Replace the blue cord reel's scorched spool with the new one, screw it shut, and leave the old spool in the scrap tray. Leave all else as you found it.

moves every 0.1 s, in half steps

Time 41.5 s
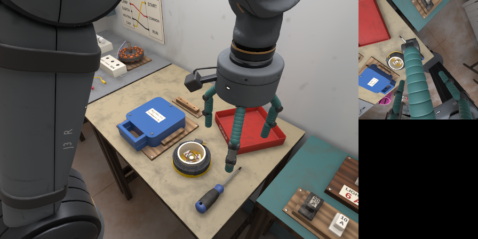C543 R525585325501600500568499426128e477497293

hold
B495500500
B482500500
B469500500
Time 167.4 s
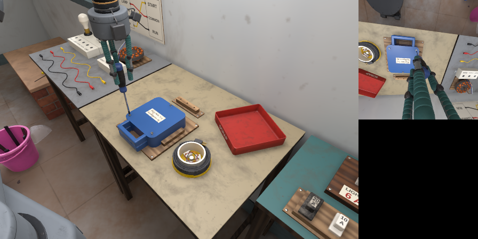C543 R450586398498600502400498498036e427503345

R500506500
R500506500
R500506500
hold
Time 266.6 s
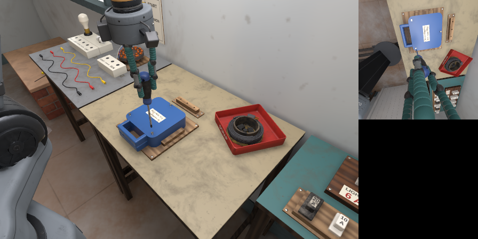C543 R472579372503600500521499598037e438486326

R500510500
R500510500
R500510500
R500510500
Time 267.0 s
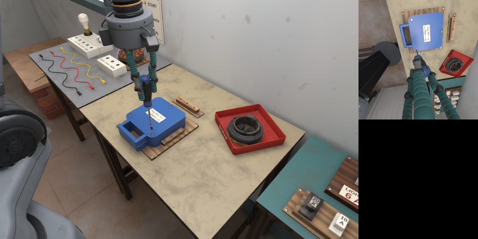C543 R472581372503600500521499598037e439486327

R499510498
R499510498
R500510500
R501512502
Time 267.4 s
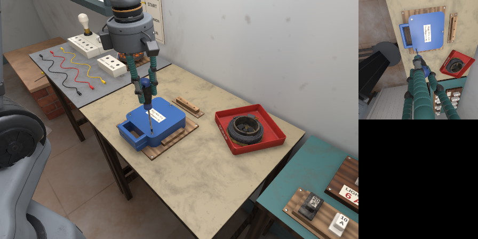C543 R472583372503600500521499598037e439486328

R500512500
R500510500
R500500500
hold
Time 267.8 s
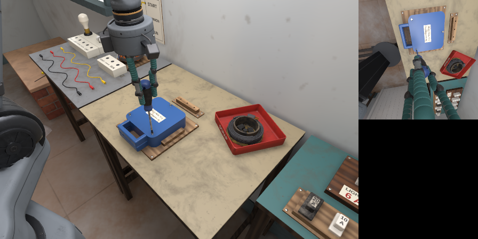C543 R472585372503600501521499598037e439486328

hold
hold
hold
hold
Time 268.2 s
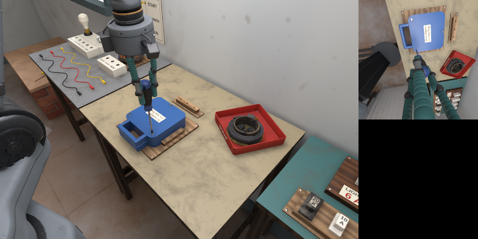C543 R472585372503600500521499598037e439487328

hold
hold
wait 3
R498504501500544500500
R495506504500588500500
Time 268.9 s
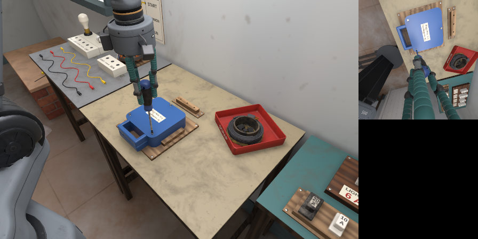C543 R471585372503600500542499591037e439487329

R494508505499606498500
R495508506499606498500
R498508507500606500500
R500508507500608500500
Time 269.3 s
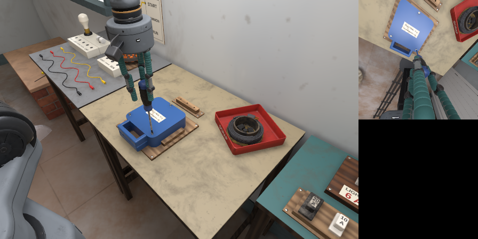C543 R470585373502600498594499534037e438488331

R500508507500608500500
R500508507500608500500
R502508506500608500500
R503508508500606500500
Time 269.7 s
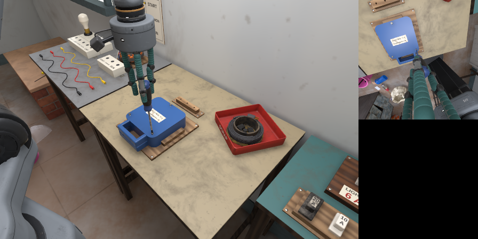C543 R470585374499600497590500456037e439490333

R505508506499606498500
R505508506499608498500e496512505
R505508504500608500500e497512502
R507508502499606498500
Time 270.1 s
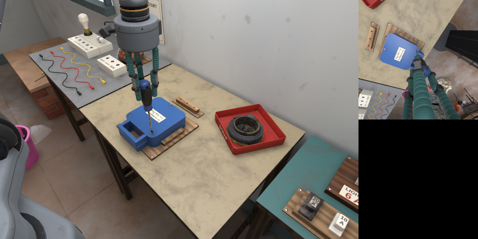C543 R471585375497600498532499405037e439492334

R506508501499606498500
R507508500499608498500
R507508500499608498500
R506508498499606498500
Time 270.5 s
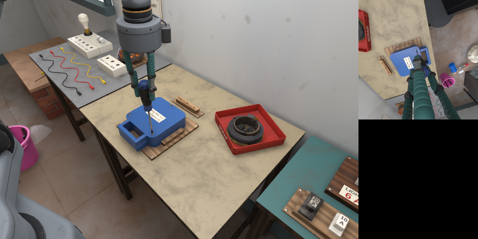C543 R473585375497600501455499411037e439493334

R505508496499606498500
R505508496499608498500
R504508495499608498500
R502508496499608498500
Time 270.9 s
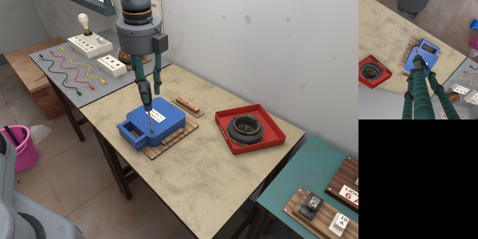C543 R474585374498600503404499471037e438493332

R502508496497606500500
R500506497497598500500
R500500497500558500500
R500492500500502500500
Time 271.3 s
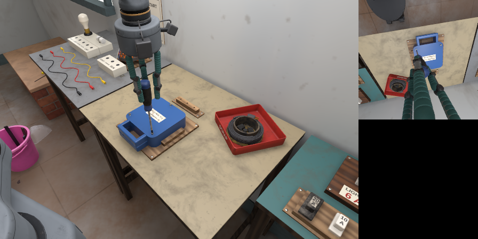C543 R474585373500600503403499523037e436493331

R501490504500446500500
R500494507502406499500e504502505
R499498508503390500500
R496498505501386502500
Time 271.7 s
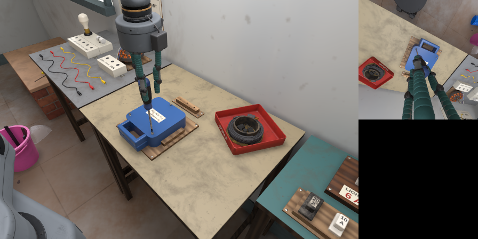C543 R473583375498600502410499456037e437493332

R496500505500386500500
R496502505500388500500
R492500503503386500500
R491498501503386500500
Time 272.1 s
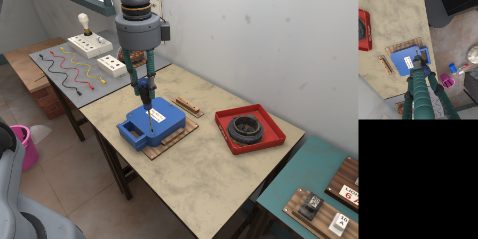C543 R472583375497600500474500403037e438492333

R493498500501386502500
R494500499500386500500
R494502499501386502500
R495500496501386502500
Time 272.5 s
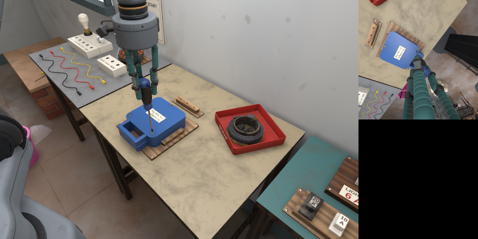C543 R471584375498600498557499417037e439491333

R495500494500386500500e493498498
R495498494500386500500
R495498494500388500500
R500500493500386500500
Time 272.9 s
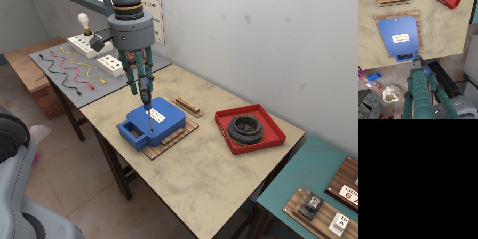C543 R470583374501600497599499488037e437489332

R502502493501386502500
R501500494501386502500
R502498493500386500500
R502500493500386500500
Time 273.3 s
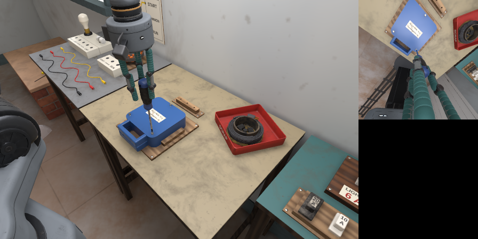C543 R471583373503600499574499567037e438487330

R506500495500386500500
R508500497500394500500
R504502499500434500500e502500499
R499508498500476500500
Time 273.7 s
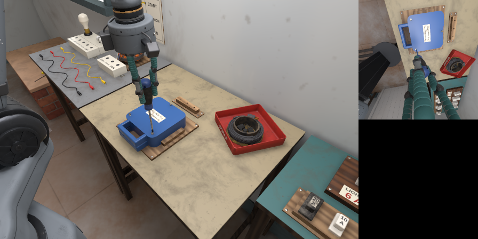C543 R472584372503600500521499598037e439486328

R497508500500496500500
R500508500
hold
hold
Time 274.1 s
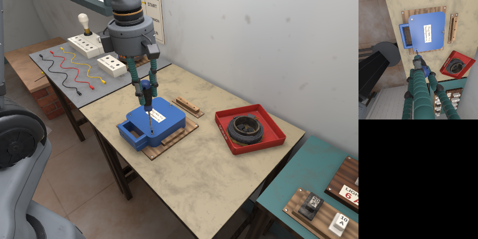C543 R472585372503600501521499598037e439486328

hold
hold
hold
hold
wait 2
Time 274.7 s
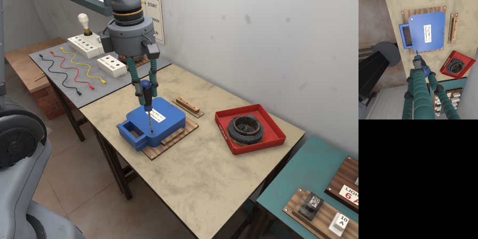C543 R472585372503600500521499598037e440486328

R498506501500544500500
R495508504500590500500
R494508505499606498500
R495508506499606498500
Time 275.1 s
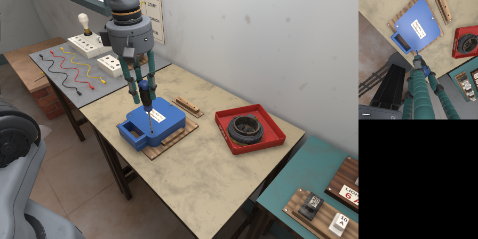C543 R470585373503600499573499568037e438487330

R498506507500608500500
R499506506501608502500
R502506506500608500500
R500506507500608500500
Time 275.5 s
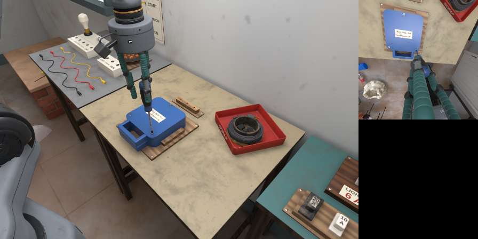C543 R470585374501600497600499495037e438489332

R503506508500608500500
R505506506500608500500
R505506506500608500500
R504506505499608498500e496512505
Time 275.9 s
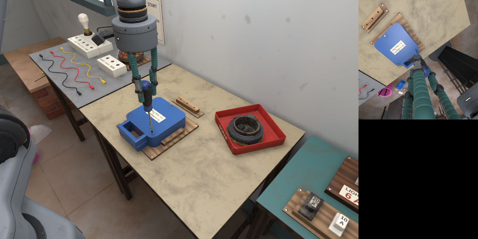C543 R471585375498600497567499425037e439491334

R505506504499608498500
R507506502500610500500
R507506500500608500500
R507506500500606500500
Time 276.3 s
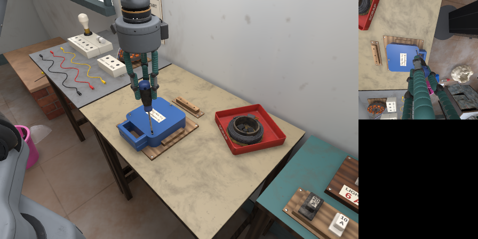C543 R472585375497600500493499400037e439492334

R506506501499608498500
R504506499499608498500
R505506496499608498500
R505506496500608500500
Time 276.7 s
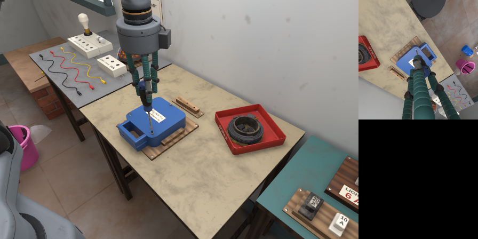C543 R473585375497600502423499436037e438493333

R505506496500608500500
R502506496497608500500
R500506497497606500500
R499504496499600498500e486506495
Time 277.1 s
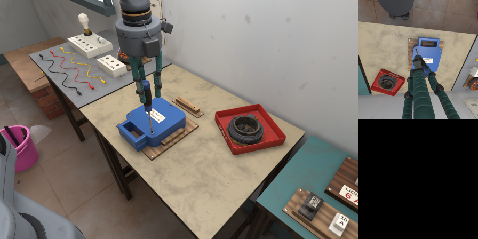C543 R474585373499600503400499509037e437493331

R500498497500556500500
R500490500500502500500
R501488504500446500500
R502494506500406500500
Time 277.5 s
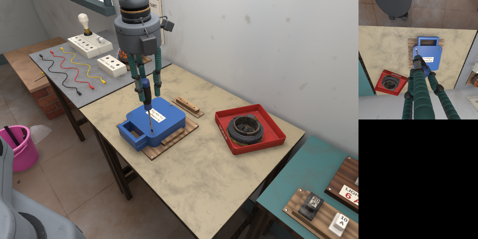C543 R474584374499600502400499496037e436493331

R499500506501390502500
R498500507503388500500
R496498505503388500500
R494498505501388502500
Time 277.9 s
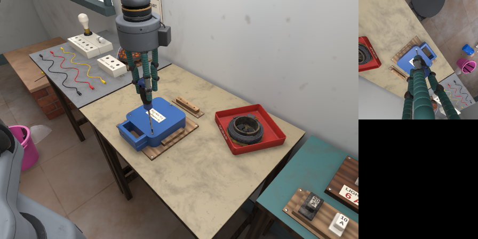C543 R473583375498600501436499423037e438492332

R494500505501386502500e503502508
R494502502500384500500
R493500500502386499500
R494500499503386500500
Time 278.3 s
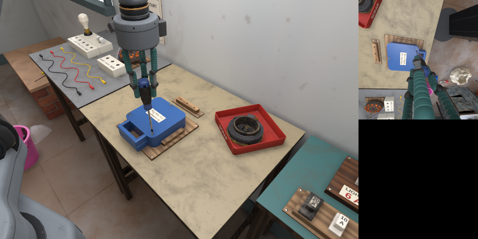C543 R472584376498600499517499401037e438492333

R495500496501388502500
R495500496500386500500
R494500495500386500500
R495498494500388500500
